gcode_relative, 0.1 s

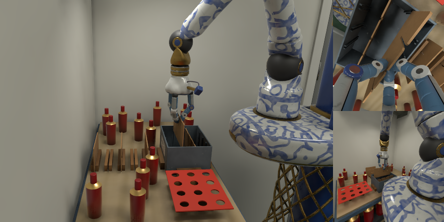R 407 -8 170, -2 0 -100, 100 1 -2, 0, tips 0 -9 146, 6 4 146, -5 4 146. Base. Camera 583 880 485, -14 -94 -31, -99 14 4

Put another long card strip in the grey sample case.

G91 G1 X0.5 Y0.0 Z-4.2 A0.0 B0.0 C0.0 S9.3
